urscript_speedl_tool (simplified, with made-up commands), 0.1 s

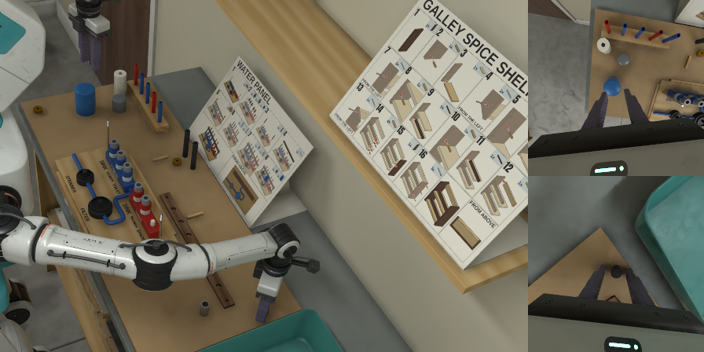R 219 1417 995, 0 100 0, -27 0 -96, 50. L -319 1248 1678, 0 100 0, 72 0 -69, 40. Base. Camera 1452, 11 69 71, 99 -15 0

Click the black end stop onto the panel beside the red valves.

right: speedl(in_tool([-0.001, 0.002, 0.003, 0.00, 0.00, 0.00]), a=5)
right: rq_move(236)
left: speedl(in_tool([0.000, 0.000, 0.000, 0.00, 0.00, 0.00]), a=5)
left: rq_move(176)
set_base([0.000, 0.000, 0.00])
